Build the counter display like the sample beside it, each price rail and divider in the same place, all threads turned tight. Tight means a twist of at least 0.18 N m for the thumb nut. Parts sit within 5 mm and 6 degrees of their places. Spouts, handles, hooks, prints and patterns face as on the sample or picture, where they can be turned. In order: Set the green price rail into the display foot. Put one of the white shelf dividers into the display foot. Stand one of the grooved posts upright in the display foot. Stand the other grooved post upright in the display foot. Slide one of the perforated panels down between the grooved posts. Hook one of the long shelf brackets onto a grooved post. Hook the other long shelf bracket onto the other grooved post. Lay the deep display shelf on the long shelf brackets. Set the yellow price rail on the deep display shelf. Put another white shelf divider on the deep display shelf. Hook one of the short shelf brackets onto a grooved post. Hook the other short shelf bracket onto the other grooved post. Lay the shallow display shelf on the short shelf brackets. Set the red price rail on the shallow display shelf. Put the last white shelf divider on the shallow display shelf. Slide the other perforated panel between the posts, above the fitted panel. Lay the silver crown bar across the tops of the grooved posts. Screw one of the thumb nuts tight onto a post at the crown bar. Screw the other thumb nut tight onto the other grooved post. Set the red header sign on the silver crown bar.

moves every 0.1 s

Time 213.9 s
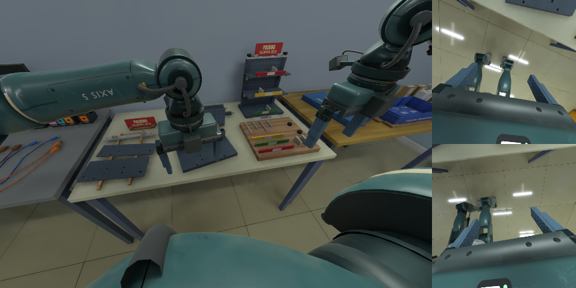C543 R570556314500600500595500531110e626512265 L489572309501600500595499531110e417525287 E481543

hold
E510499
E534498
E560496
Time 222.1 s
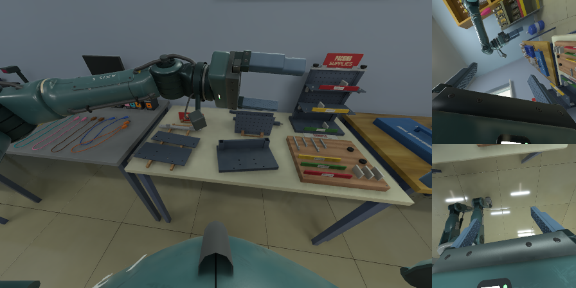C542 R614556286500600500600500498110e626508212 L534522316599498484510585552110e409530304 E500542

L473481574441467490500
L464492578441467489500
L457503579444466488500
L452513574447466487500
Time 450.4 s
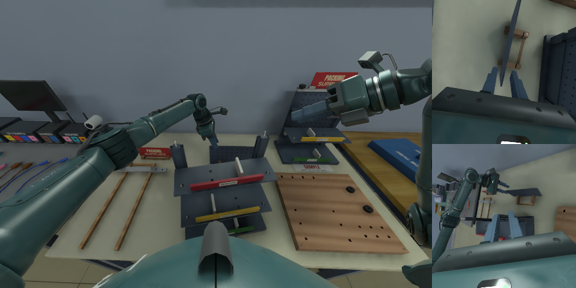C542 R554548329439564548579551534020e614576272 L505612371534594497495499400028e444556311 E500542

L500521500
L500514500
L500506500
L500502500
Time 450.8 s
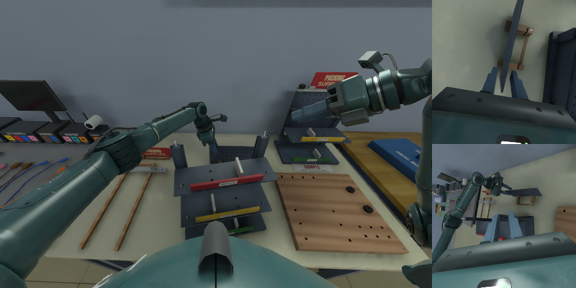C542 R554548329439564548579551534020e614576272 L505618371534594497495499400028e446559310 E500542

hold
hold
L500500500500500500472
hold
hold
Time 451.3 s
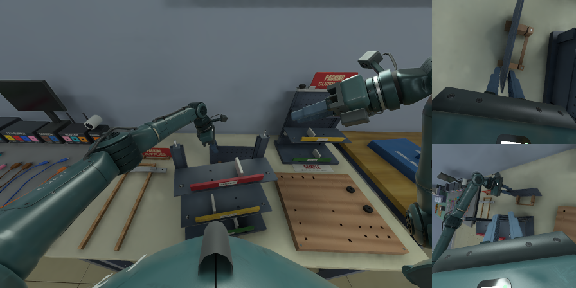C542 R554548329439564548579551534020e614576272 L505619371534594498495499400014e446559310 E500542

hold
hold
hold
hold
hold
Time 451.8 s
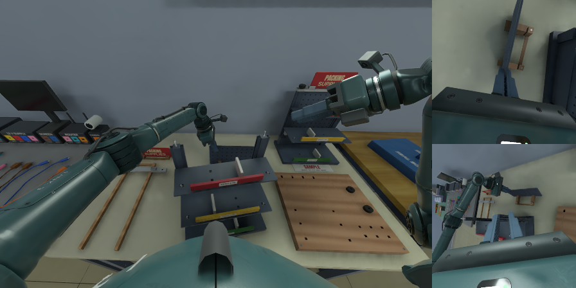C542 R554548329439564548579551534020e614576272 L505619371534594497495499400002e446559310 E500542

L500491500
L500481500
L500471499
L499465495500500499500
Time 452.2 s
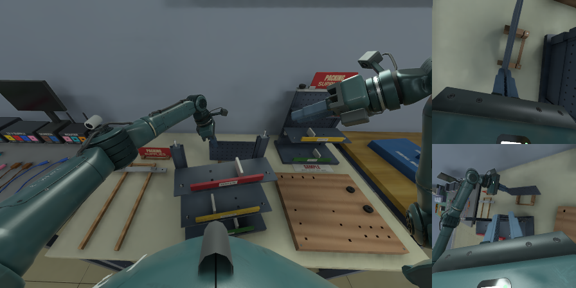C542 R554548329439564548579551534020e614576272 L505609371534594498495499400002e444556311 E500542

L496462483500500497500
L493462471500500496500e455491496
L489463464500499498500
L488466461499497500500
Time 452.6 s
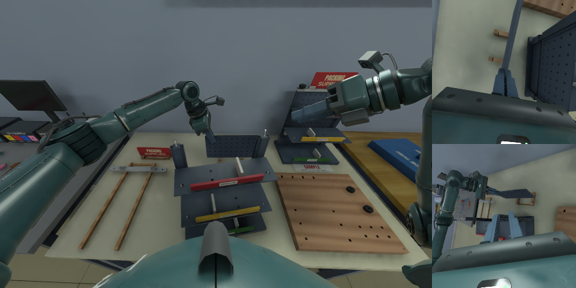C542 R554548329439564548579551534020e614576272 L501593359536593499497501400002e427552310 E500542

L489469464499495502500
L490473468499494503500
L493480476500495502500
L496487485500497501500
